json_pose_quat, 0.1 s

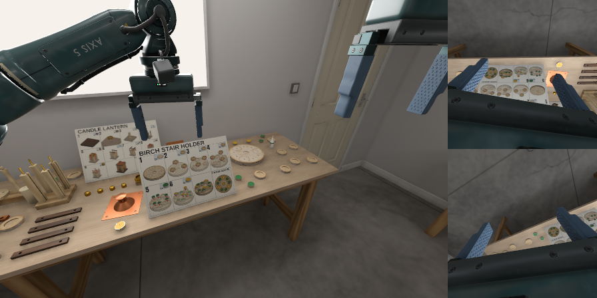R 320 -264 564, 0 0 -100, 0 100 0, 110. L 476 58 473, 0 0 -100, 0 100 0, 110. Base. Head -8 30. Camera 118 -12 628, 86 -11 -50, -13 -99 0
{"right": {"position": [0.320, -0.264, 0.564], "rotation": [0.000, 0.000, 1.000, 0.001], "gripper": 0.110}, "left": {"position": [0.476, 0.058, 0.473], "rotation": [0.001, 0.000, 1.000, 0.000], "gripper": 0.110}, "base": [0.000, 0.000, 0.000], "head": [-0.132, 0.521]}

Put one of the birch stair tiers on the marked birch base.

{"right": {"position": [0.321, -0.265, 0.564], "rotation": [0.000, -0.001, 1.000, 0.001]}, "left": {"position": [0.476, 0.058, 0.472]}, "base": [-0.005, 0.035, -0.060]}
